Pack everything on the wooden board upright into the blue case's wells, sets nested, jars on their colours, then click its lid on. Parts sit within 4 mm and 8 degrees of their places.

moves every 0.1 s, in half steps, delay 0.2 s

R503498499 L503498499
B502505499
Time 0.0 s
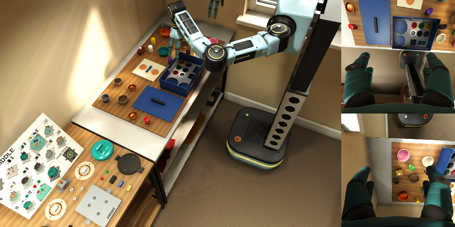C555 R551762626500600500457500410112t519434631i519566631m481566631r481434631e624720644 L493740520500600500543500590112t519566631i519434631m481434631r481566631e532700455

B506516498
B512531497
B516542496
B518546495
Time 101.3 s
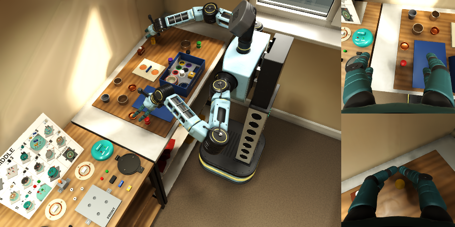C555 R443802631460571558582500557000t519492631i519508631m481541632r481459631e541750600 L446777453444579524539500592112t519566631i519434631m481434631r481566631e530749386

hold
Rt500496499i500503500m500493500r500507500
Rt500493501i500504500
Rt500489503i500507502m500493500r500507500
Rt500489503i500507502m500495499r500507499
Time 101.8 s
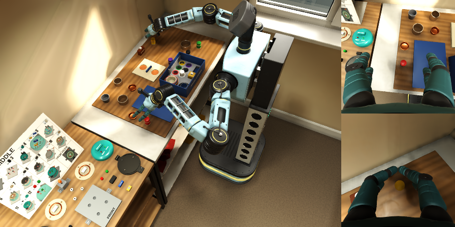C555 R443802631460571558582499557001t519491631i519508631m481540632r481461631e541750599 L446777453444579524539500592112t519566631i519434631m481434631r481566631e530749386

Rt500488503i500507502r500506500
Rt500488502i500507502r500506500
Rt500488501i500507501m500499500r500505500
Rt500488501i500507501r500505500
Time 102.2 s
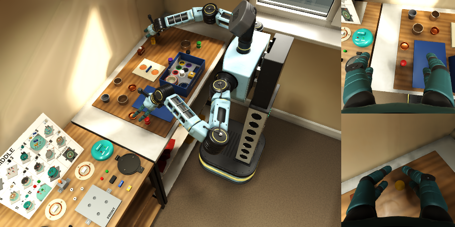C555 R443802631460571558582499557022t519477634i519516633m481532631r481469631e541750599 L446777453444579524539500592112t519566631i519434631m481434631r481566631e530749386

Rt500488500i500507501
Rt500488500i500507501
Rt500488499i500507501
Rt500488498i500507501
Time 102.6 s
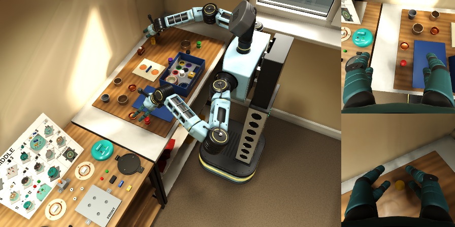C555 R443802631460571558582499557045t519462636i519524634m481532631r481475631e541750599 L446777453444579524539500592112t519566631i519434631m481434631r481566631e530749386

Rt500488498i500507501
R504502501t500488497i500507500
R504520501t500491498i500507500
R504538501499502502500t500493498i500507500
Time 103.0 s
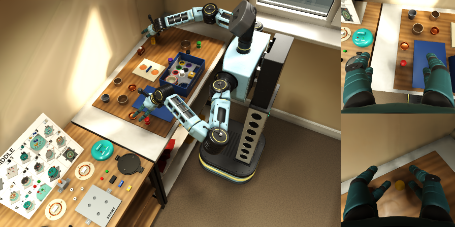C555 R443802631460571558582499557068t519447634i519532636m481532631r481476631e541750599 L446777453444579524539500592112t519566631i519434631m481434631r481566631e530749386

R504550501t500495499i500507500
R504548501t500496499i500507500
R504542501i500507499
R504532501i500507499
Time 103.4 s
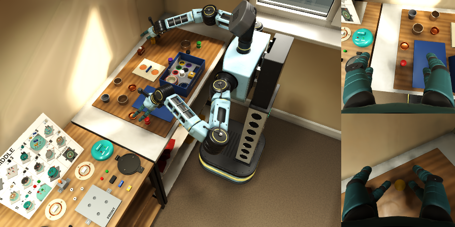C555 R443807631460570559582500557087t519437632i519540636m481531631r481476631e540753599 L446777453444579524539500592112t519566631i519434631m481434631r481566631e530749386

R504520499i500507499
Ri500507499
Ri500507499
Ri500507499
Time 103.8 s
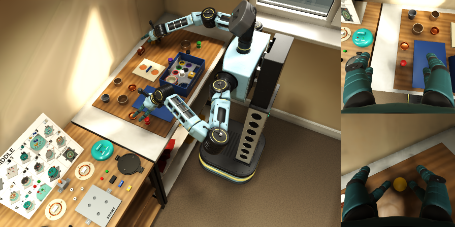C555 R443814632460570559583500556097t519434631i519547635m481531631r481476631e540756598 L446777453444579524539500592112t519566631i519434631m481434631r481566631e530749386

Ri500507498
Ri500506498m500495500r500504500
Ri500506498m500496500r500503501
Ri500504499m500496500
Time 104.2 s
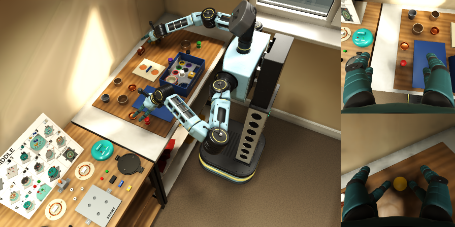C555 R443814631460570559583500556105t519434631i519555634m481531631r481476631e540756598 L446777453444579524539500592112t519566631i519434631m481434631r481566631e530749386

Rm500496500r500503501
Ri500502500m500496500r500503500
Rm500496500r500504500
Ri500502500m500496500r500504500
Ri500502500m500496500r500504500
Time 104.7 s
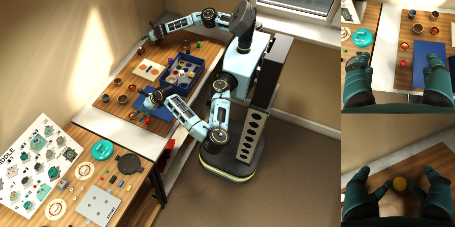C555 R443814631460570559583500556111t519434631i519561632m481526631r481480632e540756598 L446777453444579524539500592112t519566631i519434631m481434631r481566631e530749386

Ri500503499r500505499
Ri500503499m500495500
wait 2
R502470501
R502438501
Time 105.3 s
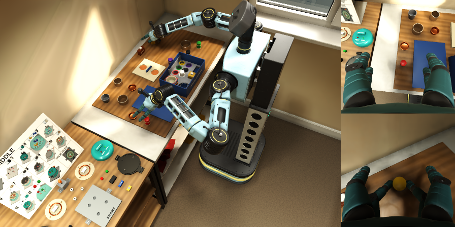C555 R443814631460570559583500556112t519434631i519565631m481525632r481481633e540756598 L446777453444579524539500592112t519566631i519434631m481434631r481566631e530749386

R502404501
R506388502
R504390501
R504402501
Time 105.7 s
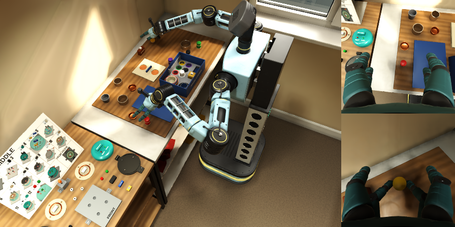C555 R443805631460570559582500557112t519434631i519566631m481525632r481481633e540752599 L446777453444579524539500592112t519566631i519434631m481434631r481566631e530749386

R502426501
R504450501
R504474501
R504488501
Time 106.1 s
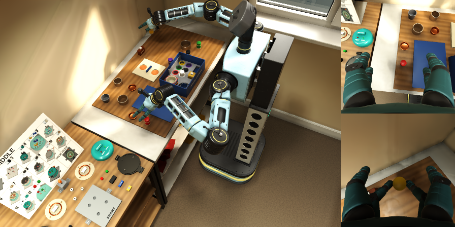C555 R443788631460570559582500557112t519434631i519566631m481525632r481481633e542744600 L446777453444579524539500592112t519566631i519434631m481434631r481566631e530749386

hold
hold
hold
B499502496
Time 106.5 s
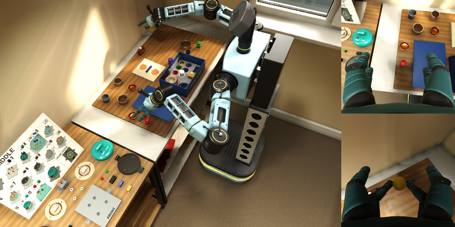C555 R443785631460570559583500556112t519434631i519566631m481525632r481481633e542743600 L446777453444579524539500592112t519566631i519434631m481434631r481566631e530749386

B496509484
B493519466
B490529450
B488536439
B486540433
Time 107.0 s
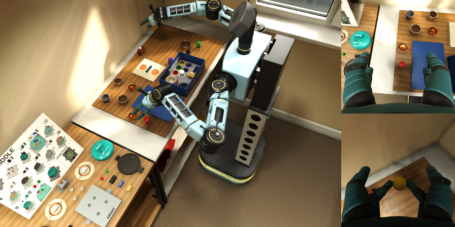C555 R449785635463571560585500553112t519434631i519566631m481525632r481481633e546743598 L444777457445579526543500590112t519566631i519434631m481434631r481566631e524749385

B487540432
B488536438
B490530448
B492522462
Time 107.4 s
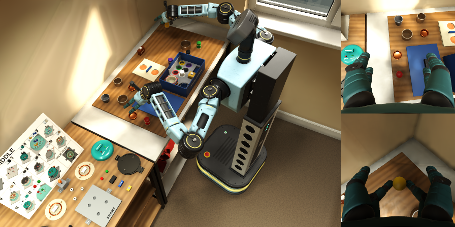C555 R473785640475570566593500536112t519434631i519566631m481525632r481481633e562743586 L435777466451579537559500581112t519566631i519434631m481434631r481566631e501749382

B496512479
hold
hold
hold
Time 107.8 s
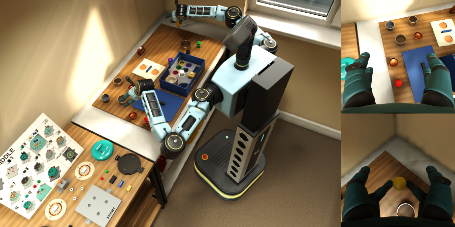C555 R489785642483570569597500525112t519434631i519566631m481525632r481481633e571743578 L430777473455579542568500573112t519566631i519434631m481434631r481566631e485749382

hold
hold
hold
hold
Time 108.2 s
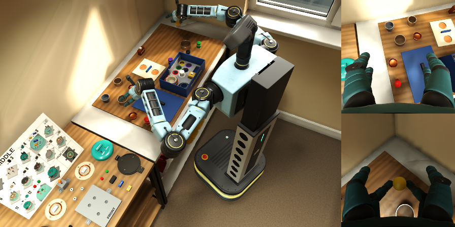C555 R489785643483570569597500525112t519434631i519566631m481525632r481481633e571743578 L430777474455579542568500573112t519566631i519434631m481434631r481566631e486749382

hold
R506500466500498500500
R508500429500496500500
R511502392500494500500
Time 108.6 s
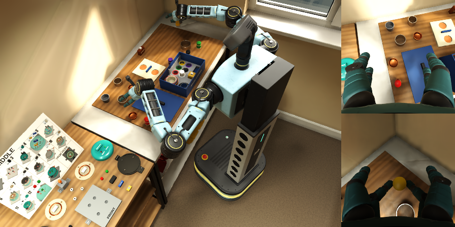C555 R489785642483570569597500525112t519434631i519566631m481525632r481481633e571743578 L430777474455579542568500573112t519566631i519434631m481434631r481566631e486749382

R512504376500492500500
R513506366498490499500
R514506364498490499500
R512506363498490499500
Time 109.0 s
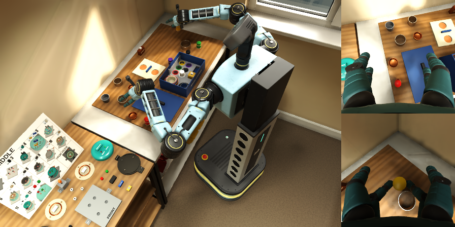C555 R490785627480570569596500528112t519434631i519566631m481525632r481481633e577740581 L430777474455579542568500573112t519566631i519434631m481434631r481566631e486749382

R512506363498490499500
R512506363498490499500
R514506364498490499500
R513506374499492497500
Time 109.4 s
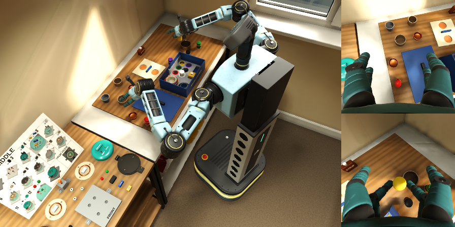C555 R491786603475570567594500534112t519434631i519566631m481525632r481481633e579737581 L430777474455579542568500573112t519566631i519434631m481434631r481566631e486749382

R510508390499494497500
R508514423499496497500
R506520454498496499500
R505518478
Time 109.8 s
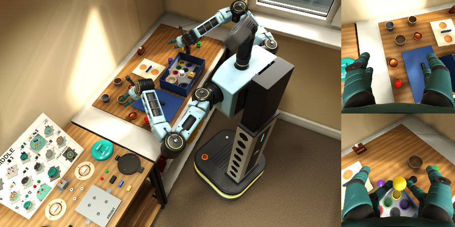C555 R493787581472570566592500539112t519434631i519566631m481525632r481481633e576735579 L430777474455579542568500573112t519566631i519434631m481434631r481566631e486749382

hold
hold
hold
hold
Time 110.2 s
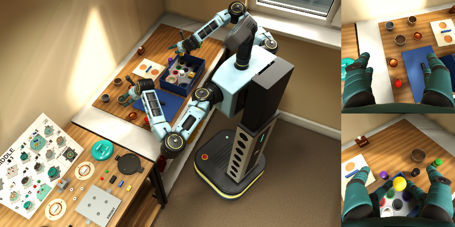C555 R493790575471571565591500540112t519434631i519566631m481525632r481481633e573736578 L430777474455579542568500573112t519566631i519434631m481434631r481566631e486749382

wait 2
R504512501
R501528503500502500500
R502548501e487514496
R502558501e488522498
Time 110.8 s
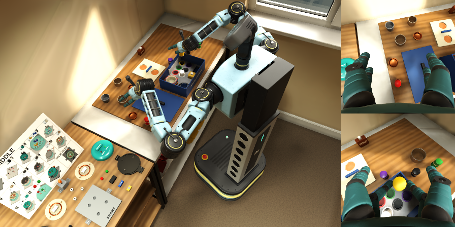C555 R493791575471571565591500540112t519434631i519566631m481525632r481481633e573736578 L430777474455579542568500573112t519566631i519434631m481434631r481566631e486749382

R503564499e486526498
R504562499
R504552499
R503540499
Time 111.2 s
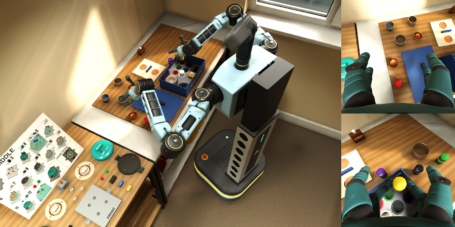C555 R493800575472571565592500540112t519434631i519566631m481525632r481481633e571740578 L430777474455579542568500573112t519566631i519434631m481434631r481566631e486749382

R503530499
R502526501
R502522501
R503520499
